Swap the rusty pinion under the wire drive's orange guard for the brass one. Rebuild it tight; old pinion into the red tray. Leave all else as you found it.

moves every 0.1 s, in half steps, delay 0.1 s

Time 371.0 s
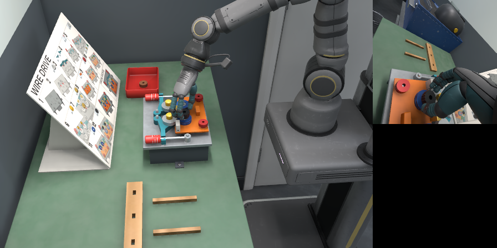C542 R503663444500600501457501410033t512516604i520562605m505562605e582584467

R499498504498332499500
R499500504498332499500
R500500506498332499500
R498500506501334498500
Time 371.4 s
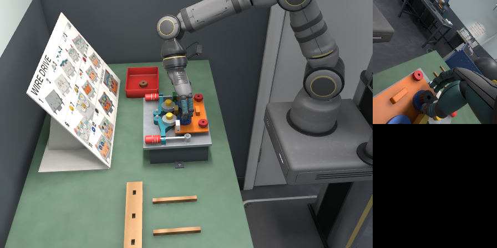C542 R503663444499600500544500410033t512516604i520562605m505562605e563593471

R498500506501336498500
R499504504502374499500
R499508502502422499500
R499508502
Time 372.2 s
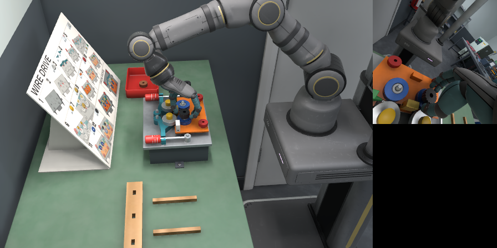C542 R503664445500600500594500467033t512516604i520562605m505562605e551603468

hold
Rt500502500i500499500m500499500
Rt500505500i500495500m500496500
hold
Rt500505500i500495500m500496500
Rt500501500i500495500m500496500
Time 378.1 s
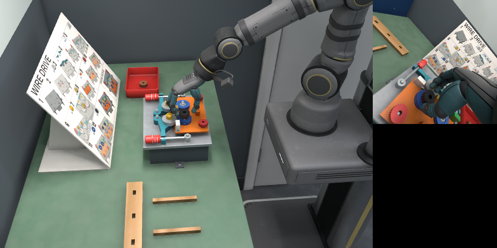C542 R503663444501600500402501479033t513516604i520562605m505562605e598582459

R495498503499392502500
R496498501499374502500
R496496501499356504500
R496498501497344503500
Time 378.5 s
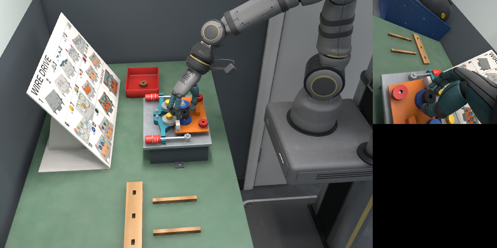C542 R503663445501600501433502426033t513516604i520562605m505562605e589583464

R495498503496338501500
R497500503498336499500
R499500504498336499500
R501500504498336499500
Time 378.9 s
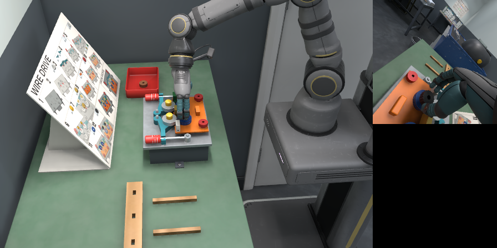C542 R503663444500600500513500401033t513516604i520562605m505562605e569589470

R501500504500336500500
R499500504500336500500
R499502504501354498500
R497508503501400498500
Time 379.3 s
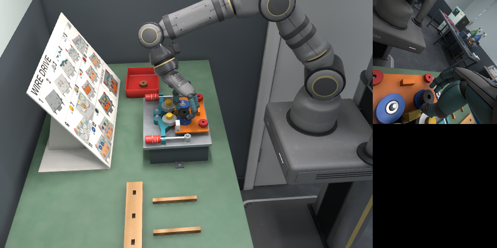C542 R503663445500600499584500446033t513516604i520562605m505562605e554599469

R499512502502446499500
R499510502
hold
hold
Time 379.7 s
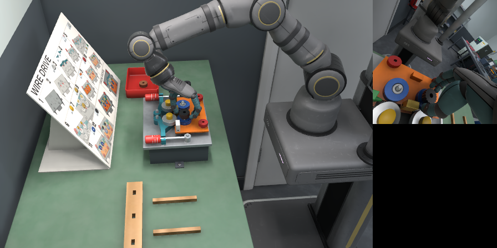C542 R503665445500600500594500467033t513516604i520562605m505562605e551602468

hold
Rt500501500i500498500m500499500
Rt500505500i500495500m500496500
Ri500495500
Ri500494500m500496500
Rt500503500i500494500m500496500
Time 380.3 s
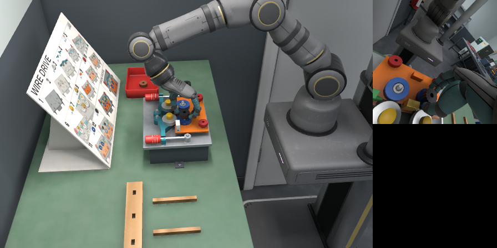C542 R503665445500600500594500467026t513520604i520558605m505559605e551602467

R500498500500508500500t500498500i500499500m500496500
R500500500500548500500m500496500
R500500500500596500500t500505500i499496499m500499500
R499500502500634500500t501513497i499491498m500496498
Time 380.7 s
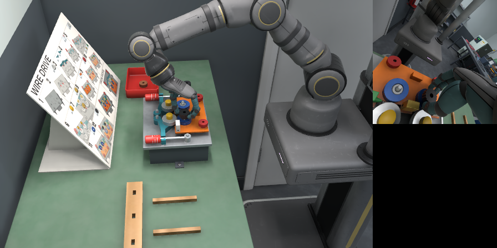C542 R503665445500600500590500456025t513518604i521557606m505556605e553600469

R499498502498654499500t502521494i498488496m500492496
R499498502498662499500t503521493i498488496m500491496
R499498502498664499500t504521494i498488497m500491497
R499498502498666499500i498488497
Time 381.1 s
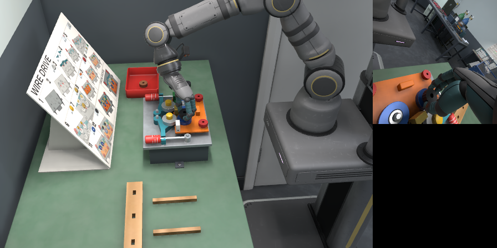C542 R503665445500600500533500406021t511521604i520555605m505555604e567591471

R499498502498666499500
R499498502500666500500t505522493
R501498502500662500500
R501498502499646502500
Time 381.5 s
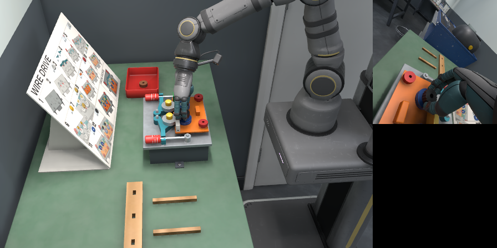C542 R502665445501600501449501414021t511521604i521554606m506554605e585583465

R503498503499628502500
R502498501499612504500e562496463
R502498501499604504500
R501498498499600504500t506520494i498487496e534504437
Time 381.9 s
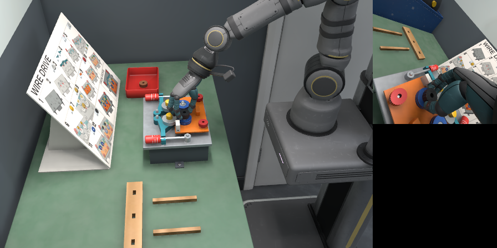C542 R503665445501600500406501467021t511522604i521555606m506556605e596582460

R501496498499598502500
R499496498501604502500e519522389
R499496498502622501500
R499498498504642501500
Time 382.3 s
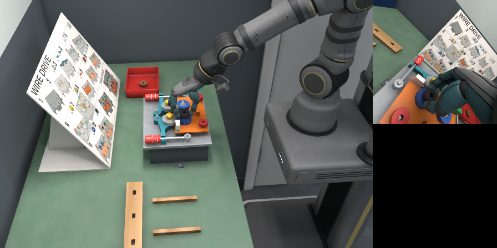C542 R503664445500600499402501519021t512522604i521555606m506556605e600585446

R499500498502656501500
R499502498502664501500
R498504499502666501500
R499504498501666498500t507521493
